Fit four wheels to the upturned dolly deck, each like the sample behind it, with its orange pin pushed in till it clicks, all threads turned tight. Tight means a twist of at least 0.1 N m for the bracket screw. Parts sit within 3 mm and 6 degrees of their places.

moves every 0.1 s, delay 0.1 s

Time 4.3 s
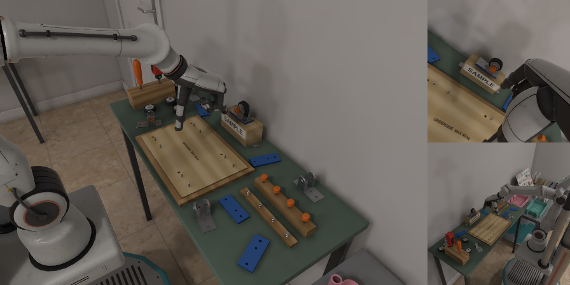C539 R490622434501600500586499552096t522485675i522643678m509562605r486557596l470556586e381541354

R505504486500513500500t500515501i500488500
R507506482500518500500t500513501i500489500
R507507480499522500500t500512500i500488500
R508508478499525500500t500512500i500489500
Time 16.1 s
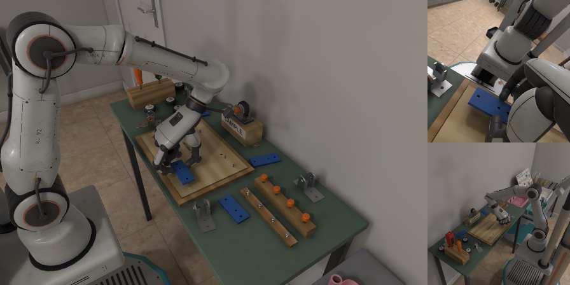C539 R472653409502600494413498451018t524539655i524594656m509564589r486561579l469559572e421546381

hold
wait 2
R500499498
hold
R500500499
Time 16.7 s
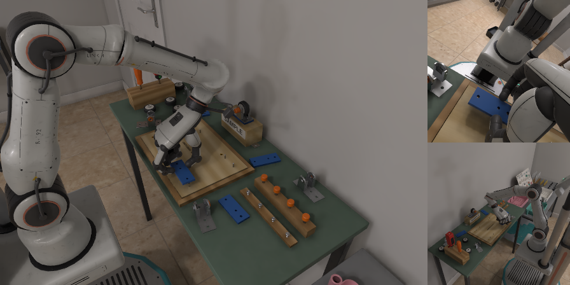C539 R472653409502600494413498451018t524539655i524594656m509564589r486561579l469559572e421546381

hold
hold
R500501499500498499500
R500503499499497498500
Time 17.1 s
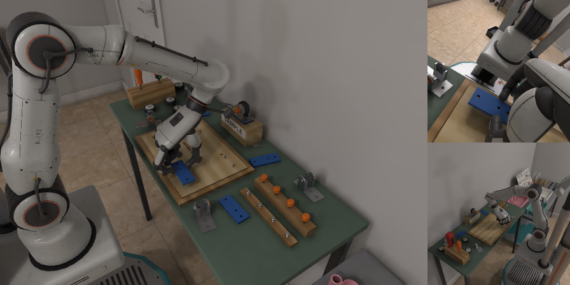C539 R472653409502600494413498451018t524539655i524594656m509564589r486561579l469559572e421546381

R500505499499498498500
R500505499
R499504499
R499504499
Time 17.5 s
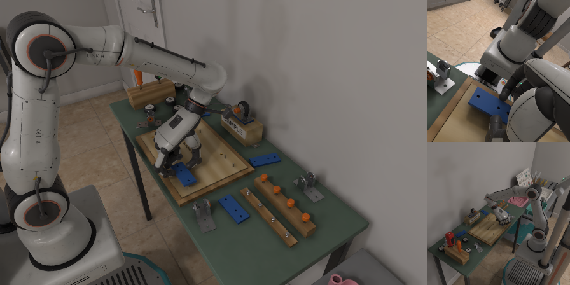C539 R473655409504600493414500448018t524539655i524594656m509564589r486561579l469559572e421546382

R500505499
R500504499
R500502500
hold
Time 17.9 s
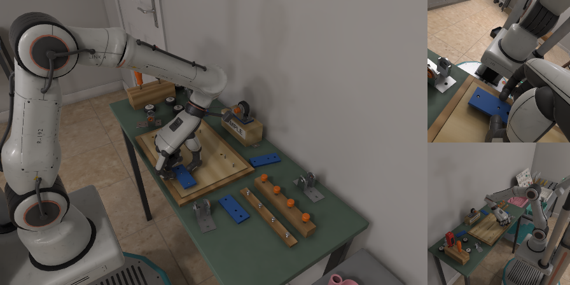C539 R473657409504600493414500449018t524539655i524594656m509564589r486561579l469559572e422546382

hold
R499499499
hold
R500501499
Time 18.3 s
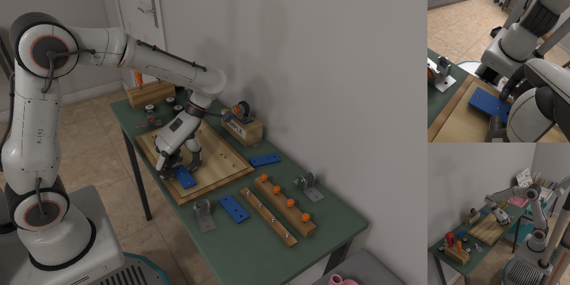C539 R473658409504600493414500449018t524539655i524594656m509564589r486561579l469559572e422546382

R500504499
R499504499
R499503499
hold
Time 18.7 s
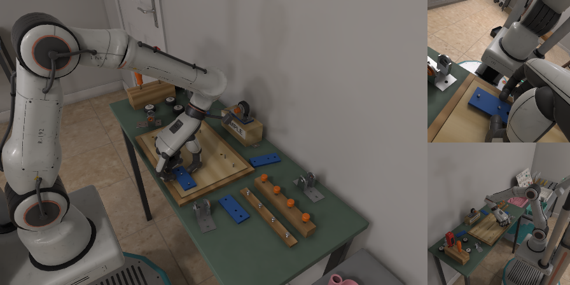C539 R473659409504600493414500449018t524539655i524594656m509564589r486561579l469559572e422546382

hold
Rt501510496i501490497
R500499499t500504499i500497499
R500498499t500499500i500501500
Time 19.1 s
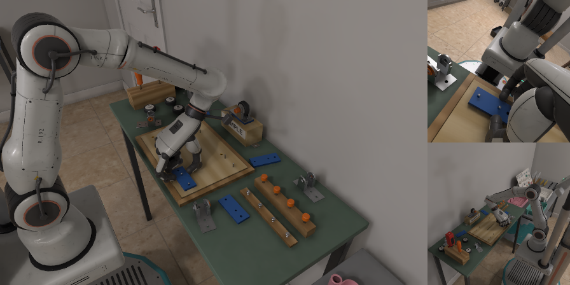C539 R473660409504600493414500449018t524539655i524594656m509564589r486561579l469559572e422546383

R500496499t500498500
R500490499t500497500i500502500
R499483500t499496500i499504500m500499503r500499502l500499502
R499478500t499494500i499505500m500499508r500500505
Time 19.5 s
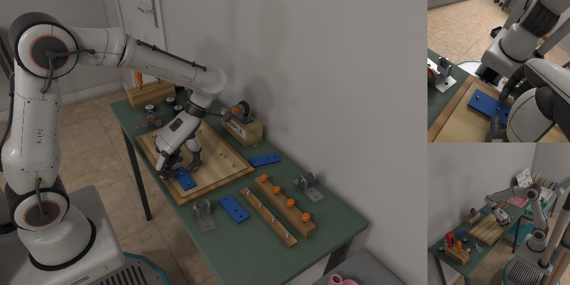C539 R473656409504600493414500449022t524537655i524596656m509564589r486561580l469559572e422546382

R500479499m500499508r500498505l500499506
R500487499i500502500m500500509r500497509l502496506
Rt500499500m500499508l501498507
Rm500499507r500501505l501499506
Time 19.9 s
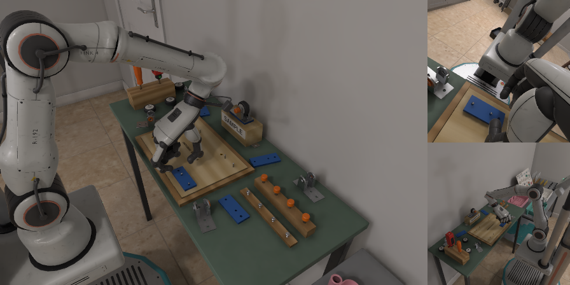C539 R473649409504600493414500448028t523532655i523601656m509563600r486558588l469555579e419545380

Rr500500503
R500499499t500499502i499502502r500500503l501500503
R504495496500496500500t498494511i498507512r500499502
R509491491500490500500t498491518i499508520
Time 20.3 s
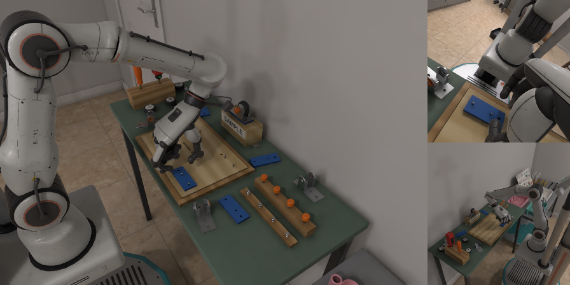C539 R473649409504600493415500448030t523531656i523602658m509562605r486558593l470555584e419545380

R515488486500484501500t501485518i499514517
R519487483500478501500t502484510i500511507
R520488482500475501500t501487503i500514502
R521490482500473501500t500493500
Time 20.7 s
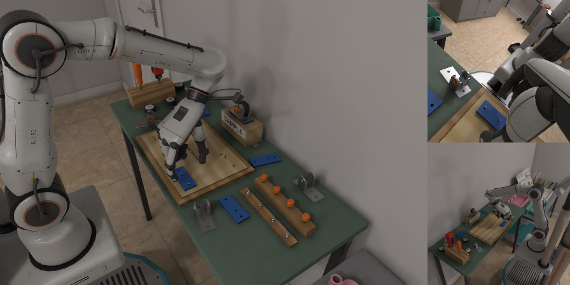C539 R480644403504600495433499426057t523512677i521619678m509562605r486557594l470555585e418544379

R520493482500473501500t500495500
R520495482499472501500t499497500
R520497482499472500500
R520500483500472500500
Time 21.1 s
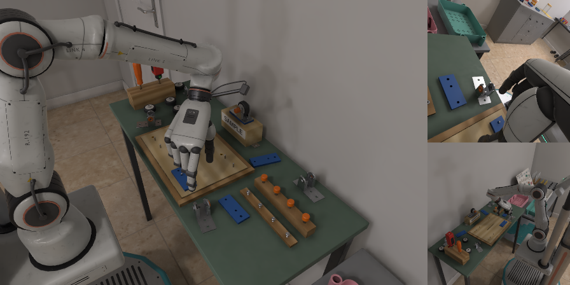C539 R490641396503600497468498405067t522506677i522627678m509562605r486557594l470555585e414543376

R520501482500472501500t499500500
R520503482500472501500
R520506482500472500500
R520508482500473500500
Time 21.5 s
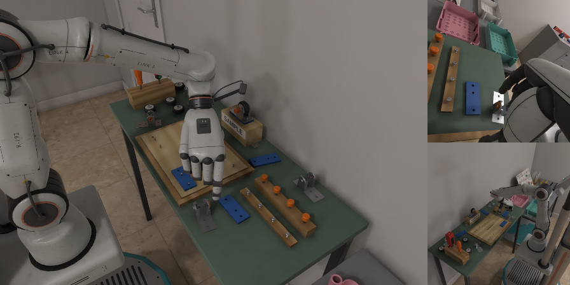C539 R499643388501600499511499401067t521506677i522627678m509562605r486557594l470555585e409541372

R520510482501474500500
R519512482501476500500
R516512485500482499500
R511510490500488499500
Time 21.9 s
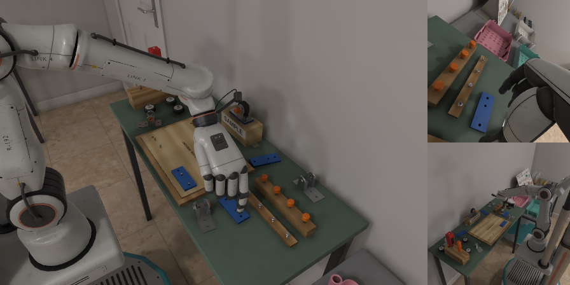C539 R508648381499600500547501412067t521506677i522627678m509562605r486557594l470555585e404540367

R506505495500494499500
hold
hold
R499500500500500499500
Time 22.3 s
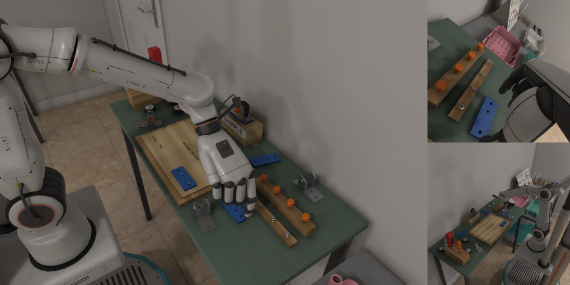C539 R510650379500600500554500416067t521506677i522627678m509562605r486557594l470555585e404540367

hold
R500501500
R501506501
R501513502500499500500
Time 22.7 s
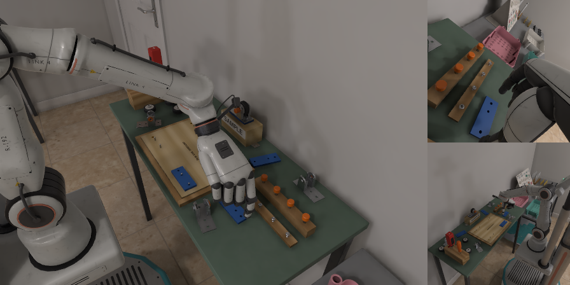C539 R511650379500600500554500416067t521506677i522627678m509562605r486557594l470555585e404540367

R500517502
R499517501500499500500
R499513500
R499510499
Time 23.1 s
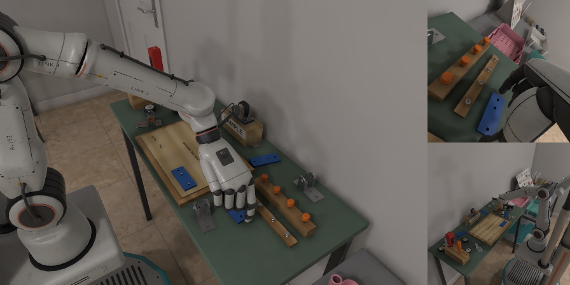C539 R511657380500600500555500417067t521506677i522627678m509562605r486557594l470555585e407540368

R500504499
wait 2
Rt500505500i500496500
hold
Rt500506500
Rt500506500i500495500
R499503500t500506500
Rt500506500i500495500
Ri501494500
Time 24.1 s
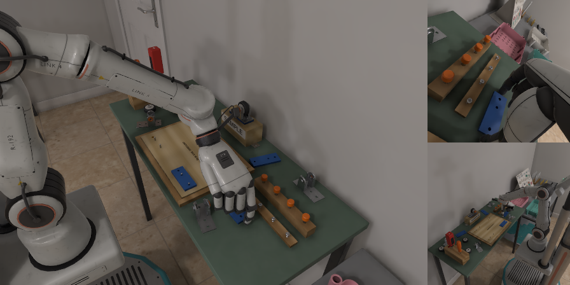C539 R511658380501600500555500417063t521509676i521625678m509562605r486557594l470555585e408541369

R499503499t501506500
Ri501494500
Rt500502500i500497500
Rt500506501i500494501m500500498r500500499l500500498
Rt501508501i501492501m500500495r500500496l501500496
R498503496r500500496
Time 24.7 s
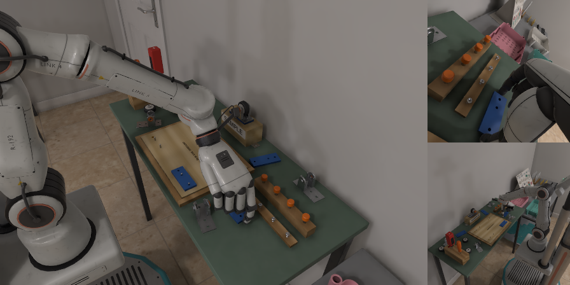C539 R511658380501600500555500417061t521510676i521623678m509562605r486557593l470555584e408541369

R497504489m500500495r500500496l501501496
R496504482t500507500m500500496r500500496l500501496
R495504477m500500496r500500496
R495504476m500500496r500501496l500501497
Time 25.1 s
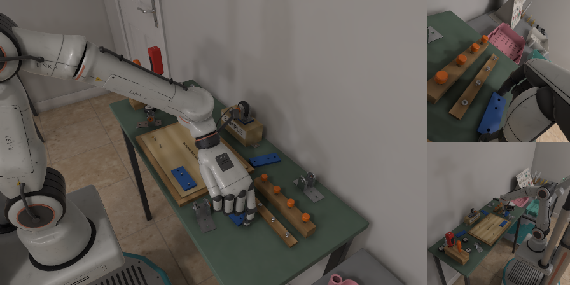C539 R511658377501600500556500417059t522510677i522620678m509562598r486557588l470556579e406540368

R496504479
R497504485
Ri499496500m500501499r499502498l500501499
R498504497
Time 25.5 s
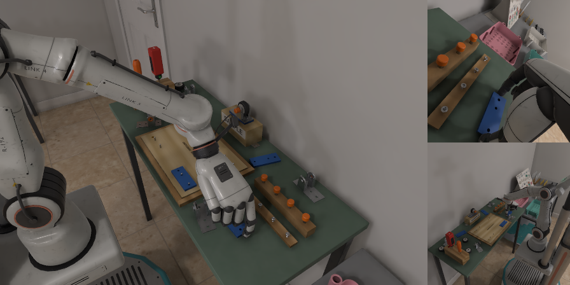C539 R510658368501600500556500417060t522510677i522620678m509562594r486558584l470557576e403540366

hold
hold
R498497498t499504500i500498500
R498491498t500499500i501500500
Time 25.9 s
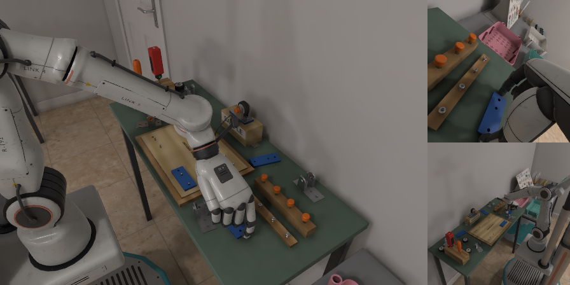C539 R510658368501600500556500417060t522510677i521621678m509563593r486560583l469558575e403540366

R500486499i500501500
R500486499t500495500i500506500m500499503r500499502l500499502
R500491499i500506500m500499507l501497504
Ri500504500m500500508r500499503l501498504
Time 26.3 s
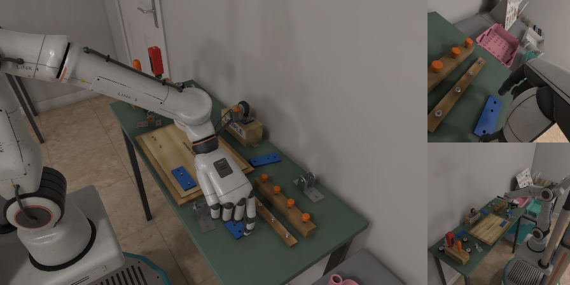C539 R510653367501600500555500417063t521508677i521624678m509562595r486559584l469557576e401540365

Rm500500507r500500503l501498504
R499499500m500500505r500500503l501499504
R500498500500499500500t500502500i500498500r500499507l500500505
R503495501500496500500t500508500i500493500m500500502
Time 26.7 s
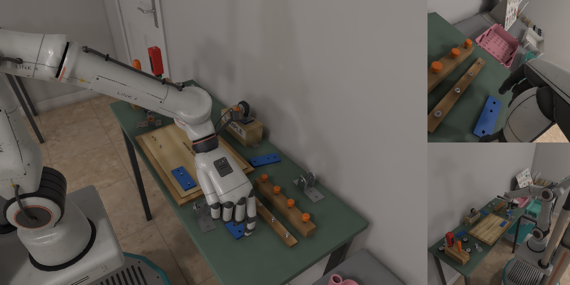C539 R509653368500600500555500417066t521507677i522626678m509562604r486558589l470555582e400540365

R507492502500491500500t500511500i500489500
R510488504500484500500t500510500i500489499
R512485504500479500500t500509495i500489490l501500500
R513483504501476500500t500509489i501488482
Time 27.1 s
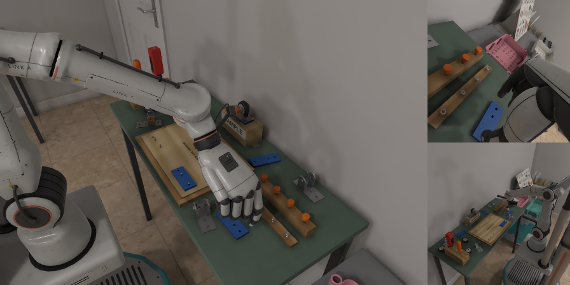C539 R513649369500600500570500428048t522518677i522613677m509562606r486557593l469555585e398539364

R513484504501474500500t501509484i502491481
R512486503501475499500t500504490i501497491
R511488501501477499500t501504490i500499496
R509491499501479499500t501507493i500496499
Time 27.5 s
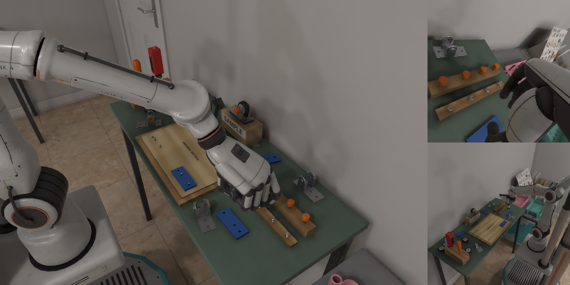C539 R518643371499600500591501459032t522529661i523602658m509562606r486557594l470555585e393539362

R506495496501481499500t501503495i500499499
R502501494501484499500t502500499
R499505494501485499500t500498499
R496507495501487500500
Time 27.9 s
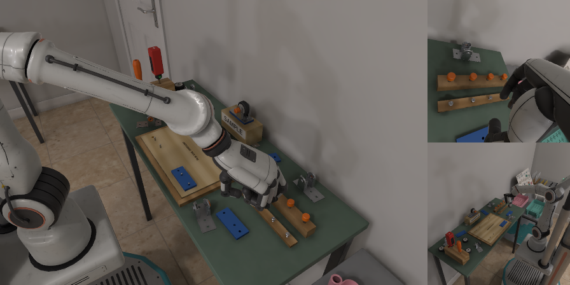C539 R521642369500600500599500486028t524532655i523601657m509562606r486557594l470555585e392539362

R496507495501488500500
R496507496501488500500
R496507496500488500500
R496506496500488499500
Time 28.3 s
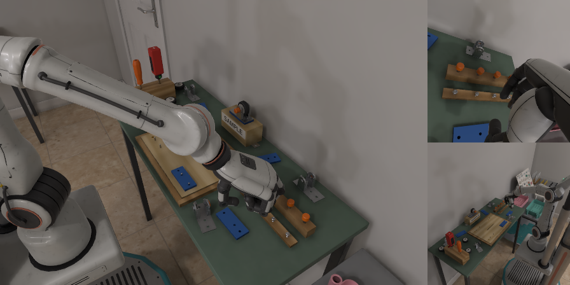C539 R519645367499600500600501506028t523532655i523601657m509562606r486557594l470555585e392539363

R496506496501488499500
R495507496501488500500
R495507496500487500500
R494509496500486500500
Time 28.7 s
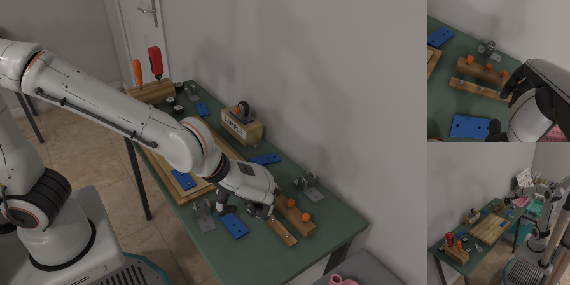C539 R518648365500600500597500524028t523532655i523601657m509562606r486557594l470555585e394539363

R494510495501485500500
R493511494501485500500
R493511494500485500500
R493510495500487500500
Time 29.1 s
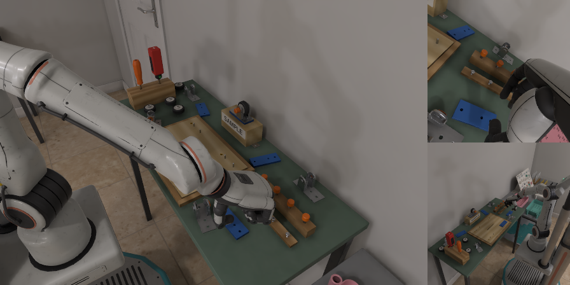C539 R515653363500600500589500545028t523532655i523601657m509562606r486557594l470555585e398539362

R495508496500491500500
R497504498500496501500
hold
R500500500500500500500
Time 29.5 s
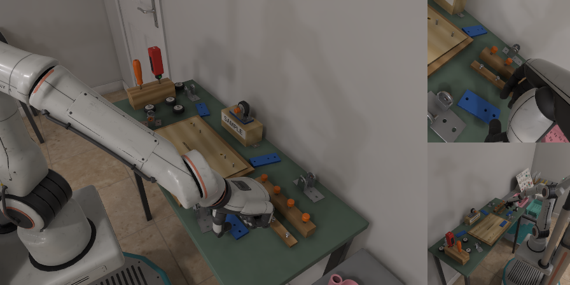C539 R513655362500600500584500555028t523532655i523601657m509562606r486557594l470555585e402540361

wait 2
R499499500
hold
R498503502
R494508505
